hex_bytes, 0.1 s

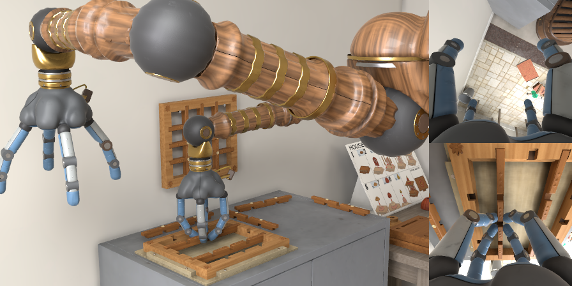R -39 564 1547, 2 100 -1, -4 -1 -100, 20, tips 0 -20 178, 20 0 178, 0 19 178, -20 -1 178. L -304 295 1132, -4 100 6, 90 1 44, 195, tips 0 110 179, 110 0 179, 0 -110 179, -110 0 179. Base. Camera 600, 0 20 98, 100 2 0

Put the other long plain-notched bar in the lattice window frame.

7FF7FA811800800800F9480080D8037ED800802800800800800800800800800800800800800000800800800800800800800800800800800800800800800
